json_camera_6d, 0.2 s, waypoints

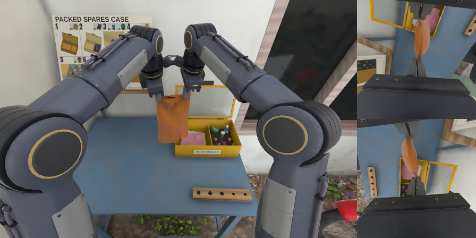R 28 -96 590, -13 54 83, -18 -84 51, 3. L -77 -80 573, 2 51 86, 19 84 -51, 2. Base. Head 0 41. Camera 697, 0 -75 -66
{"right": {"position": [0.028, -0.096, 0.590], "rotation": [-0.974, 0.085, -0.210, -0.184, -0.838, 0.514], "gripper": 0.003}, "left": {"position": [-0.077, -0.080, 0.573], "rotation": [0.982, -0.170, 0.076, 0.185, 0.842, -0.507], "gripper": 0.002}, "base": [0.000, 0.000, 0.000], "head": [0.001, 0.722]}

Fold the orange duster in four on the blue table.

{"right": {"position": [0.005, -0.094, 0.588], "rotation": [-0.961, 0.120, -0.247, -0.233, -0.835, 0.499], "gripper": 0.000}, "left": {"position": [-0.101, -0.075, 0.567], "rotation": [0.972, -0.204, 0.114, 0.234, 0.834, -0.500], "gripper": 0.004}, "base": [0.000, 0.000, 0.000], "head": [0.001, 0.722]}
